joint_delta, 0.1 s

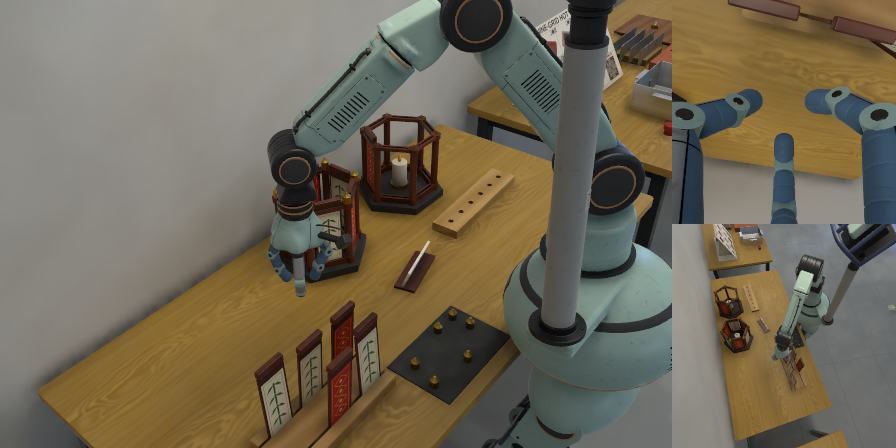R joints -49 31 101 -5 45 -23, 340 383 248, 2 1 -100, 27 96 1, 40, tips 0 -28 147, 24 14 146, -24 14 147. Torso joints 321. Base. Camera -372 1038 1069, 55 -59 -59, -75 -66 -4

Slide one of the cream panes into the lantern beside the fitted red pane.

R446536448502522592501i501500500m500500500
